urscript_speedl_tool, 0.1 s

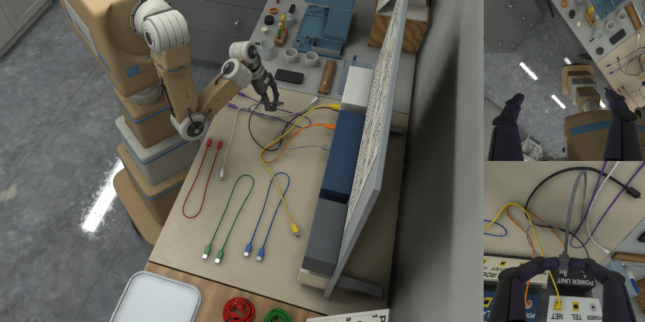R 87 1045 953, 45 89 -9, 19 0 98, 9, tips 0 -14 129, 0 12 130. L -208 621 1439, 0 100 0, 57 0 -82, 126, tips 0 75 146, 0 -74 147. Base. Camera 1177, -2 82 57, 100 3 0

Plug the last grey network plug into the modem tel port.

speedl(in_tool([-0.244, 0.098, 0.043, 0.12, 0.15, 0.19]), a=5) # right
rq_move(255) # right
set_thumb([0.000, 0.000, 0.000]) # right
set_index([0.000, 0.000, 0.000]) # right
speedl(in_tool([0.000, 0.000, 0.000, 0.00, 0.00, 0.00]), a=5) # left
rq_move(0) # left
set_thumb([0.000, 0.000, 0.000]) # left
set_index([0.000, 0.000, 0.000]) # left
set_base([0.000, 0.000, 0.00])
